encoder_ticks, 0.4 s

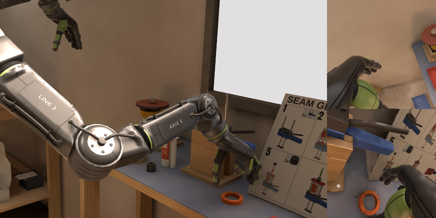R joints 13 51 11 77 25 -71 33, 456 -642 59, 0 -1 -100, 64 -76 1, 76, tips 15 1 124, 24 92 125, 6 93 125, -10 40 66, -21 39 59. L joints 102 19 -78 84 -114 91 -117, 568 31 347, 0 0 -100, -100 0 0, 96, tips 15 12 123, 21 -106 124, 4 -106 125, -13 -107 122, -28 -104 102. Torso joints 432. Base. Camera -441 -920 465, 85 47 -24, 49 -87 4
2197,2628,2178,2928,2337,1235,2427,76,15,1,124,24,92,125,6,93,125,-10,40,66,-21,39,59,3209,2259,1157,3008,753,3081,719,96,15,12,123,21,-106,124,4,-106,125,-13,-107,122,-28,-104,102,432,0,0,2048

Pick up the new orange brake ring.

2190,2620,2178,2922,2328,1246,2434,70,15,8,125,24,89,126,6,90,125,-10,40,66,-21,39,59,3209,2259,1157,3008,753,3081,719,96,15,12,123,21,-106,124,4,-106,125,-13,-107,122,-28,-104,102,432,0,0,2048
